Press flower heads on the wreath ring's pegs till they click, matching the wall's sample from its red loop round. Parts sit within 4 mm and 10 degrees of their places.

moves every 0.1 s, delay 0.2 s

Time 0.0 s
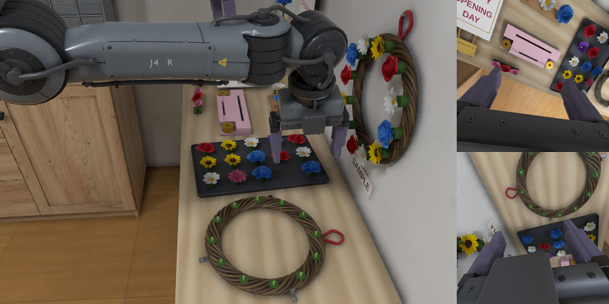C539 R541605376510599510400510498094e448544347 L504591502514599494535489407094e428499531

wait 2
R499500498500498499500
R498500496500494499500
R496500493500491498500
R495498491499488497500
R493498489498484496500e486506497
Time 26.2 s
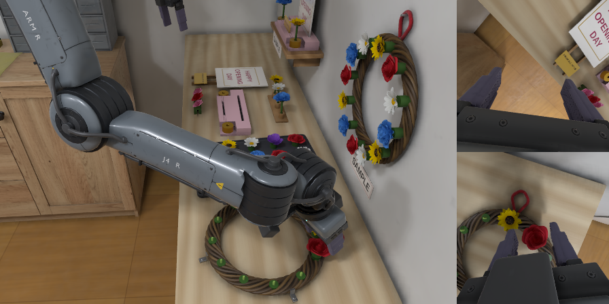C539 R553645362532592521554500416043e455577367 L459621577515599499564489424094e378530578

R500500500
hold
hold
hold
R500504500
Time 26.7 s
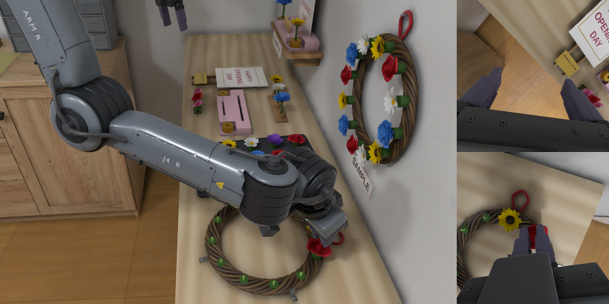C539 R553645362532592521554500416013e455577367 L459621577515599499564489424094e378530578

R500508500
R499509499
R498508500
R496509501
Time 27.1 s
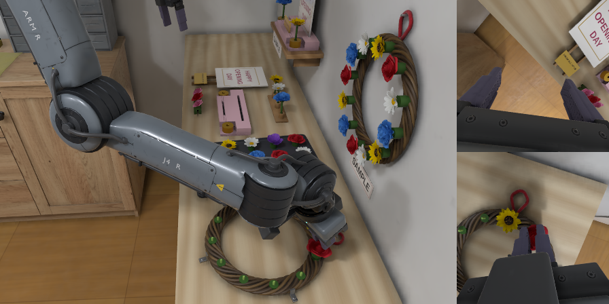C539 R553647362532592521554500416013e455577366 L459621577515599499564489424094e378530578

R495509501
hold
R497506502
hold
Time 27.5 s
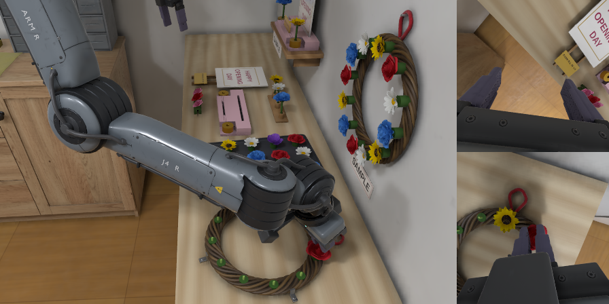C539 R553648361533592521554500416013e454577366 L459621577515599499564489424094e378530578

hold
R494496506500502501500
R488488511500503501540
R479485520500504500500
R470490528500506500500
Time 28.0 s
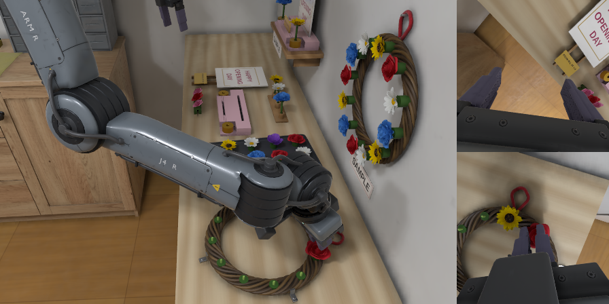C539 R550645364532593520552500414013e451578368 L459621577515599499564489424094e378530578

R465496533500506500500
R465499535500506500500
R465500534500506500500
R465500534500506501500
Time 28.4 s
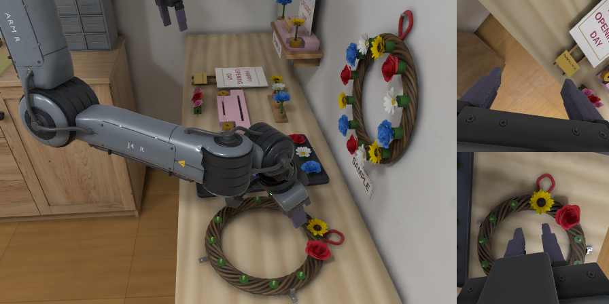C539 R536643377534593517544500410043e433582377 L459621577515599499564489424094e378530578

R465500534500505501500
R465500534500505500500e457492501
R465501533500506500500
R465501533500506500500
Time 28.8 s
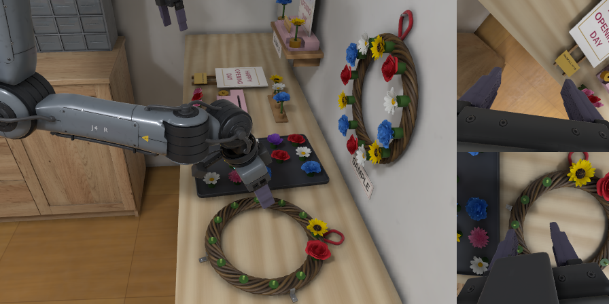C539 R520642393535593513536500407053e414580380 L459621577515599499564489424094e378530578

R466500533500505500500
R467501532500506500500
R470505529500506500500
R474509524500505500500
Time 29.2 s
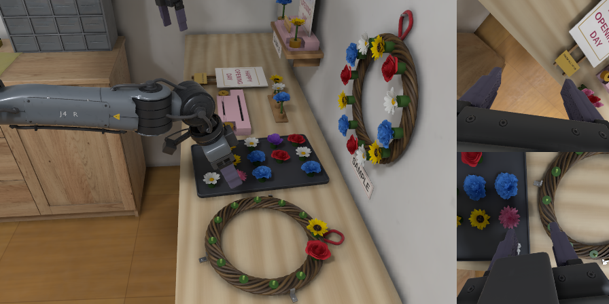C539 R505643408535593510527500404053e402575370 L459621577515599499564489424094e378530578

R483512515500504500500
R493513507500503500500
R499508502
hold
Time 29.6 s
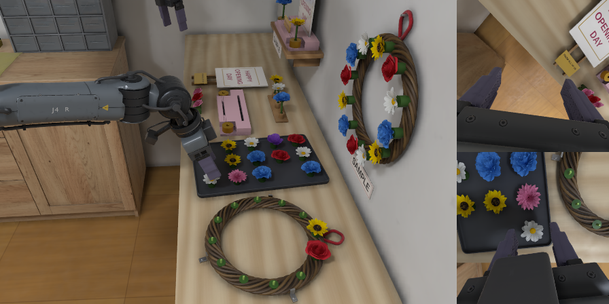C539 R497648415536593508521500402053e402573365 L459621577515599499564489424094e378530578

R500500500
hold
R500502500
R500511501
R500519502
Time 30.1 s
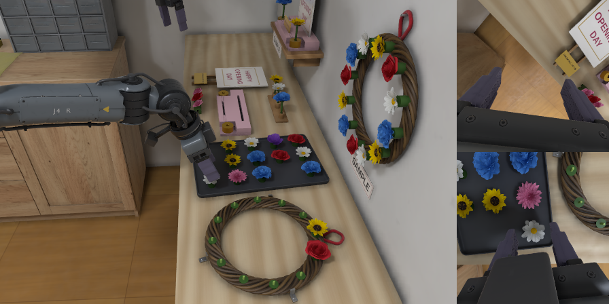C539 R497648415536593508521500402053e402574366 L459621577515599499564489424094e378530578

R500519502
R500514501500501500495
R500508500
hold
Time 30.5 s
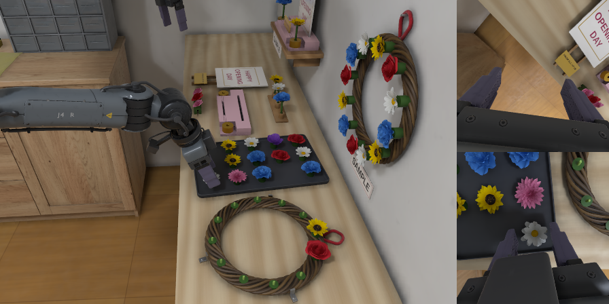C539 R497656416536593508521500402053e404575368 L459621577515599499564489424094e378530578

hold
R500500500500499500495
hold
R500500499500500500495
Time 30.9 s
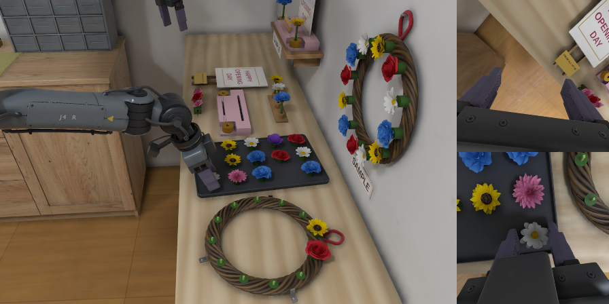C539 R497657416536593507520500402043e404575368 L459621577515599499564489424094e378530578

hold
R500500500500500500495
hold
R500500501500500500495
